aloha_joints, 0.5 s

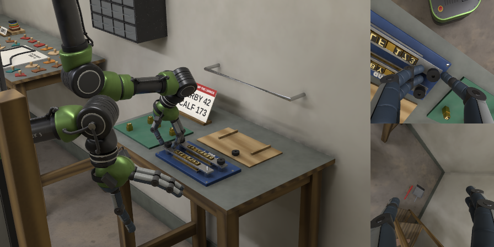R joints 2 -31 134 0 -102 0, 361 -230 229, 67 -2 -74, 74 -2 67, 126, tips 0 -75 146, 12 74 147, -12 74 147. L joints 37 -2 83 -33 -103 -57, 307 460 49, 2 0 -100, -94 34 -1, 33, tips 0 26 146, 12 -24 147, -12 -25 146. Torso joints 825. Base. Camera 548 -1251 888, -10 91 -41, 100 9 -4
[0.638, -0.029, 1.447, -0.574, -1.794, -1.000, 0.26, 0.000, 0.026, 0.146, 0.012, -0.024, 0.147, -0.012, -0.025, 0.146, 0.038, -0.535, 2.347, 0.000, -1.774, -0.007, 1.00, 0.000, -0.075, 0.146, 0.012, 0.074, 0.147, -0.012, 0.074, 0.147, 0.825, 0.000, 0.000, 0.000]

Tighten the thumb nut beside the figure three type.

[0.841, -0.035, 1.479, 0.098, -1.967, 0.151, 0.26, 0.000, 0.025, 0.146, 0.012, -0.024, 0.146, -0.012, -0.024, 0.146, 0.037, -0.534, 2.346, 0.000, -1.774, -0.005, 1.00, 0.000, -0.075, 0.146, 0.012, 0.074, 0.147, -0.012, 0.074, 0.147, 0.825, 0.000, 0.000, 0.000]
